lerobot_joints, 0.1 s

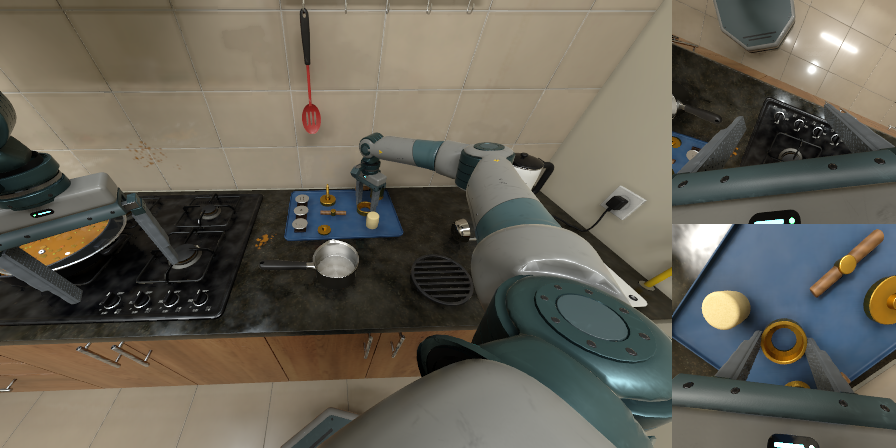R joints 80 58 -90 71 -92 80 -82, 658 -542 26, 0 0 -100, 100 9 0, 70. L joints 106 35 -85 116 -72 97 -98, 505 131 281, 0 0 -100, 0 100 0, 128. Torso joints 734. Head -33 43. Camera 125 -47 604, 61 -40 -69, -55 -84 0
{"right_j1.pos": 80.3, "right_j2.pos": 57.7, "right_j3.pos": -90.2, "right_j4.pos": 70.6, "right_j5.pos": -92.3, "right_j6.pos": 80.3, "right_j7.pos": -81.9, "right_grip.pos": 55, "left_j1.pos": 106.0, "left_j2.pos": 35.0, "left_j3.pos": -85.4, "left_j4.pos": 115.7, "left_j5.pos": -72.2, "left_j6.pos": 96.5, "left_j7.pos": -97.7, "left_grip.pos": 100, "t1.pos": 733.7, "pan.pos": -33.3, "tilt.pos": 43.1}

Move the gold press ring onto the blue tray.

{"right_j1.pos": 81.0, "right_j2.pos": 57.9, "right_j3.pos": -90.1, "right_j4.pos": 71.2, "right_j5.pos": -92.2, "right_j6.pos": 81.2, "right_j7.pos": -82.4, "right_grip.pos": 47, "left_j1.pos": 106.0, "left_j2.pos": 35.0, "left_j3.pos": -85.4, "left_j4.pos": 115.8, "left_j5.pos": -72.2, "left_j6.pos": 96.5, "left_j7.pos": -97.7, "left_grip.pos": 100, "t1.pos": 733.7, "pan.pos": -33.2, "tilt.pos": 43.1}
